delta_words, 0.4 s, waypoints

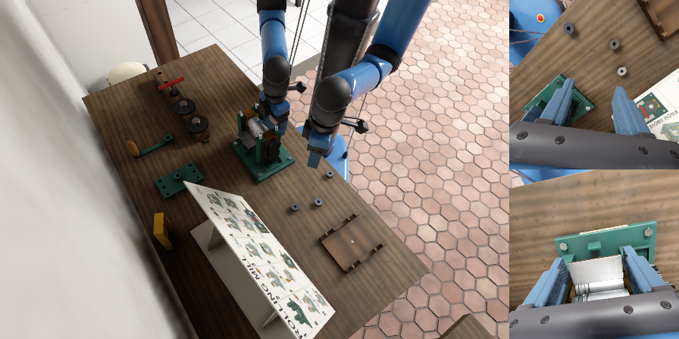R 50 781 662, 0 100 0, 55 0 -83, 76. L 156 689 475, -1 100 0, -32 -1 -95, 53. Base. Camera 880, -1 85 53, 100 1 0

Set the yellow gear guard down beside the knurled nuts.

R up 56 near 1 L right 0 B500500500
